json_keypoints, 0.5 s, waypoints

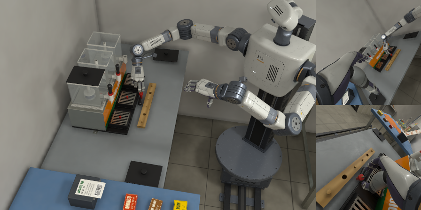R 443 -588 91, 1 -1 -100, 67 74 0, 37, tips 15 20 124, 24 72 125, 6 73 125, -10 40 66, -22 39 59. L 573 -88 458, 0 -36 -93, 0 93 -36, 96, tips 15 12 123, 21 -106 124, 4 -106 125, -13 -107 122, -28 -104 102. Base. Camera 1476 496 1527, -50 -46 -73, -68 73 1
{"right": {"points": [442.0, -587.8, 211.1, 423.6, -609.6, 91.1, 462.0, -567.3, 91.1], "thumb": [14.9, 20.4, 124.1], "index": [24.2, 72.4, 124.9], "middle": [6.3, 72.8, 125.1], "ring": [-9.7, 40.2, 66.0], "little": [-21.6, 39.1, 59.2]}, "left": {"points": [573.0, -45.0, 570.0, 572.9, -34.0, 437.1, 573.3, -142.2, 478.8], "thumb": [15.0, 12.0, 123.1], "index": [21.1, -105.7, 124.2], "middle": [4.0, -106.2, 125.3], "ring": [-12.6, -106.9, 121.5], "little": [-28.1, -104.4, 102.2]}, "base": [0.0, 0.0, 0.000]}

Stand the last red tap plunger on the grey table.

{"right": {"points": [443.4, -586.4, 165.7, 424.5, -608.1, 45.8, 463.3, -565.8, 45.7], "thumb": [14.8, 20.5, 124.1], "index": [24.1, 72.4, 124.7], "middle": [6.3, 72.7, 125.2], "ring": [-9.7, 40.2, 66.2], "little": [-21.4, 39.1, 59.2]}, "left": {"points": [572.9, -44.7, 570.0, 572.7, -33.8, 437.2, 573.2, -142.0, 478.9]}}
